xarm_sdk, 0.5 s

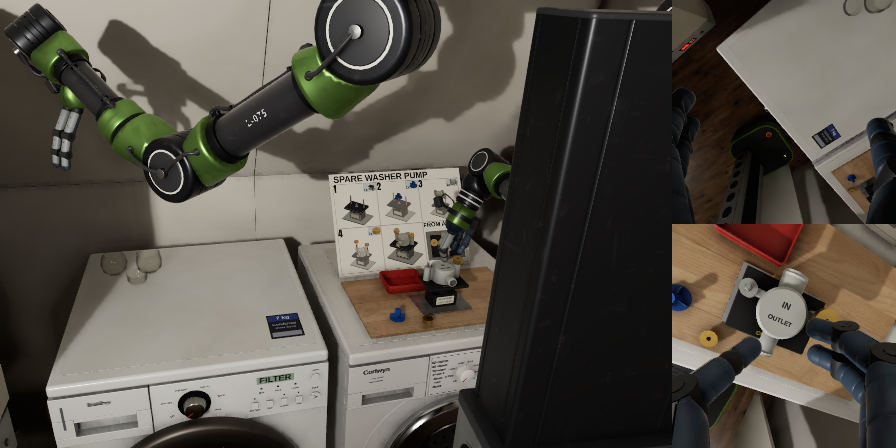R 596 -113 172, 31 0 -95, 59 -78 19, 35, tips 0 -26 145, 12 25 147, -12 25 147. L 517 680 467, 10 2 -99, 81 -58 7, 126, tips 0 75 145, 12 -74 147, -12 -74 147. Base. Camera -576 375 772, 91 -15 -40, -15 -99 3
right.set_servo_cartesian([596.2, -113.4, 171.9, 168.4, -14.0, 39.7])
right.set_gripper_position(233)
right.move_thumb(0.0, -26.4, 145.4)
right.move_index(11.5, 25.2, 146.7)
right.move_middle(-11.5, 25.5, 146.8)
left.set_servo_cartesian([517.1, 679.9, 466.9, 175.8, -4.1, 55.0])
left.set_gripper_position(850)
left.move_thumb(0.0, 75.2, 145.4)
left.move_index(11.5, -74.1, 146.5)
left.move_middle(-11.5, -74.1, 146.5)
base.move(0.0, 0.0, 0.0)

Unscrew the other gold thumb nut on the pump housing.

right.set_servo_cartesian([624.3, -140.0, 168.6, 178.7, -4.9, -28.1])
right.move_thumb(0.0, -26.3, 145.2)
right.move_index(11.5, 24.5, 147.0)
right.move_middle(-11.5, 25.2, 146.7)
left.set_servo_cartesian([516.9, 679.9, 466.9, 175.9, -4.1, 55.0])
base.move(0.0, 0.1, 0.0)
